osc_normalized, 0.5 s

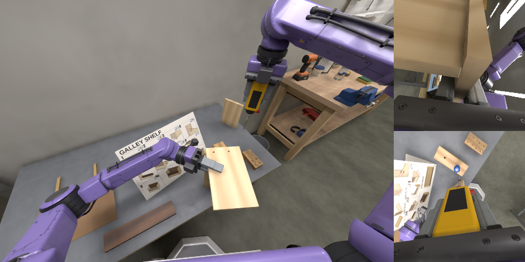R 503 -226 492, 1 0 -100, -44 -90 0, 46. L 347 -98 316, -48 -88 0, -1 0 100, 19. Base. Camera 129 -6 761, 67 -5 -74, -8 -100 0

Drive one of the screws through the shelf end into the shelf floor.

[-0.386, 0.578, 0.119, 0.001, 0.008, -0.175, 0.23, 0.000, 0.000, 0.000, 0.000, 0.000, 0.000, 1.00, 0.000, 0.000, 0.000]
